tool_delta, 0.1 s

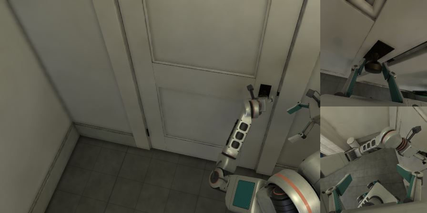R 416 1338 789, -66 75 0, 18 16 97, 144. L 389 1549 1080, 43 63 65, 90 -34 -26, 59. Camera 2471, -7 82 57, 100 9 0

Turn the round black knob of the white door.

R500500500500500500501 L500500500500500500485
